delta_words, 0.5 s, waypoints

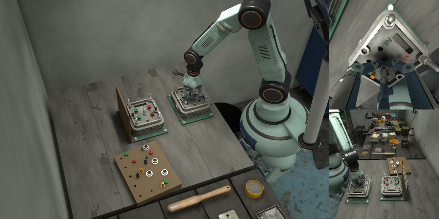R 136 1206 1228, 0 100 -1, 85 0 53, 11, tips 0 -14 146, 12 6 147, -12 6 146. Base. Camera 1287, 0 73 69, 100 -1 0

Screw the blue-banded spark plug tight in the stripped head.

R right 0 cw 43 open 2t500498500i502502500m498502500 B500500500
